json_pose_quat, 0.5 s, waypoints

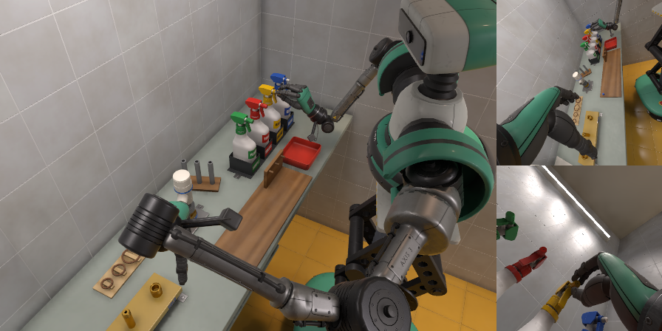R 415 -465 1052, 97 -24 8, -1 28 96, 9, tips 14 33 124, 24 56 126, 6 57 125, -10 42 59, -21 40 54. L 438 422 1259, 0 1 -100, -35 94 0, 96, tips 15 12 123, 21 -106 124, 4 -106 125, -13 -107 122, -28 -104 102. Base. Camera 220 784 1823, 19 -72 -67, -97 -24 -2
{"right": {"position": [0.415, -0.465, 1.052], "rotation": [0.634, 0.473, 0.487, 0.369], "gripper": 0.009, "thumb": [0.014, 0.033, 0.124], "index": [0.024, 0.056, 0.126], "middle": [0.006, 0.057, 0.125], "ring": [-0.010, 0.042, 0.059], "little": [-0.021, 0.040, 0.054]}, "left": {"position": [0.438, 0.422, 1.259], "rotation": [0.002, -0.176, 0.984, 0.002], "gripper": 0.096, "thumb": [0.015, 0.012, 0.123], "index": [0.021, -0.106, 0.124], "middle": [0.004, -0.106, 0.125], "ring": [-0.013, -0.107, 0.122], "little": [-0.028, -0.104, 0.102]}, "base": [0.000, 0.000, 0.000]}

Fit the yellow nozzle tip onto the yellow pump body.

{"right": {"position": [0.419, -0.465, 1.051], "rotation": [0.635, 0.474, 0.487, 0.368], "gripper": 0.000, "thumb": [0.016, 0.039, 0.123], "index": [0.023, 0.051, 0.125], "middle": [0.006, 0.056, 0.125], "ring": [-0.010, 0.041, 0.060]}, "left": {"rotation": [0.002, -0.182, 0.983, 0.001]}}
